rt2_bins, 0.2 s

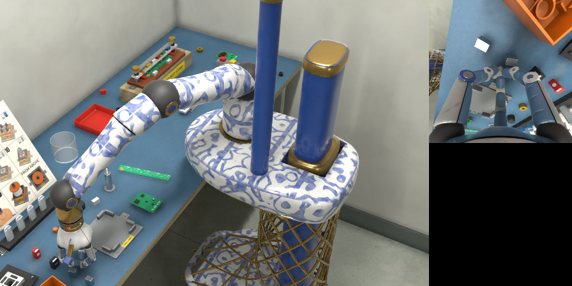R 258 576 34, 0 0 -100, 100 0 0, 8, tips 0 -13 146, 6 8 145, -11 7 146. Base. Camera -529 1265 1275, 37 -67 -64, -87 -48 0

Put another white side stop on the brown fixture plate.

0 128 126 160 128 128 128 255 128 126 129 130 130 130 124 129 130 128 128 128
